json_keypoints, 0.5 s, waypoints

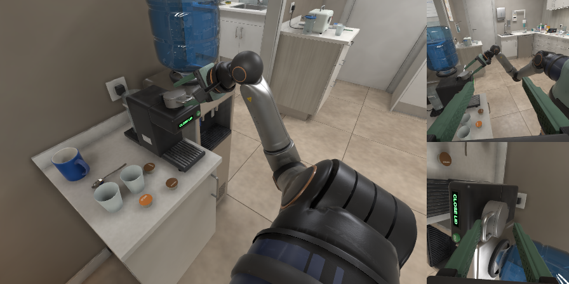R 476 -434 1090, 85 0 -53, 53 1 85, 50. L 370 79 1293, -20 -97 -16, -98 20 1, 80. Camera 91 -67 1371, 45 -60 -66, -80 -60 0
{"right": {"points": [374.2, -434.5, 1152.9, 457.7, -434.3, 1059.8, 494.8, -433.9, 1119.7]}, "left": {"points": [394.3, 194.7, 1312.7, 321.4, 88.7, 1293.2, 419.4, 68.7, 1292.5]}}

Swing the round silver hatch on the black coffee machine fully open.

{"right": {"points": [421.2, -433.2, 1234.4, 497.8, -432.0, 1135.6, 539.0, -431.5, 1192.6]}, "left": {"points": [393.8, 194.8, 1312.7, 320.9, 89.0, 1293.3, 418.9, 68.9, 1292.6]}}
